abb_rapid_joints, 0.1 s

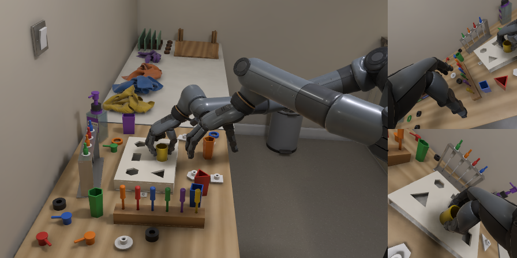R joints 45 32 -30 61 34 -58 21, 755 -292 77, -1 -2 -100, 100 0 -1, 32, tips 17 21 123, 26 69 125, 6 69 124, -14 43 56. L joints 90 42 -74 82 -115 73 -117, 631 -14 256, 0 0 -100, -100 0 0, 96, tips 17 13 122, 29 -106 123, 6 -107 125, -18 -107 121. Torso joints 653. Base. Camera 793 831 764, -11 -88 -47, -99 10 6
T_ROB_R: MoveAbsJ [45.1,32.5,-29.6,60.9,34.0,-58.0,21.4], vmax, fine, tool0;
T_ROB_R: g_MoveTo 31.9;
T_ROB_R: Set_thumb [16.7,20.7,123.4];
T_ROB_R: Set_index [25.5,69.2,124.5];
T_ROB_R: Set_middle [5.6,69.0,124.4];
T_ROB_R: Set_ring [-13.5,42.5,56.4];
T_ROB_L: MoveAbsJ [90.0,41.7,-73.8,81.6,-115.5,72.8,-117.2], vmax, fine, tool0;
T_ROB_L: g_MoveTo 96.0;
T_ROB_L: Set_thumb [16.8,12.6,122.0];
T_ROB_L: Set_index [29.1,-106.0,123.5];
T_ROB_L: Set_middle [5.6,-106.9,124.6];
T_ROB_L: Set_ring [-18.0,-107.0,121.0];
Set_torso [652.6];
Set_base [0.0,0.0,0.0];

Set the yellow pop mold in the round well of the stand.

T_ROB_R: MoveAbsJ [44.7,32.3,-29.7,60.7,33.7,-57.4,21.5], vmax, fine, tool0;
T_ROB_R: g_MoveTo 17.4;
T_ROB_R: Set_thumb [17.9,36.6,120.4];
T_ROB_R: Set_index [24.6,61.9,122.9];
T_ROB_R: Set_middle [5.6,62.2,122.3];
T_ROB_R: Set_ring [-13.3,41.7,56.8];
